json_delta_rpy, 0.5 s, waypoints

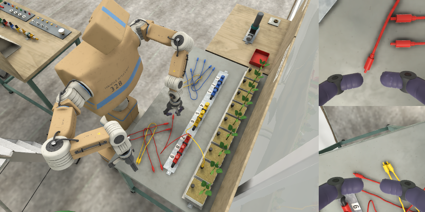R 356 -333 1040, 7 -1 -100, -94 34 -7, 18, tips 0 -18 130, 0 17 130. L 374 82 916, 0 0 -100, -68 -74 0, 19, tips 0 18 130, 0 -18 130. Base. Camera 637 -526 2083, -27 45 -85, 86 52 0

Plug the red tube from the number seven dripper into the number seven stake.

{"right": {"position": {"x": -0.2, "y": 0.6, "z": 0.1}, "thumb": {"thumb_x": 0.0, "thumb_y": -0.7, "thumb_z": -0.3}, "index": {"index_x": 0.0, "index_y": 0.4, "index_z": 0.1}}, "left": {"position": {"x": 2.0, "y": -2.9, "z": -69.4}, "rotation": {"roll": 0.2, "pitch": 0.3, "yaw": -8.7}, "thumb": {"thumb_x": 0.0, "thumb_y": 0.7, "thumb_z": -0.2}, "index": {"index_x": 0.0, "index_y": 0.2, "index_z": 0.0}}, "base": {"forward": 0.0, "left": -0.1, "turn_left": 0.0}}
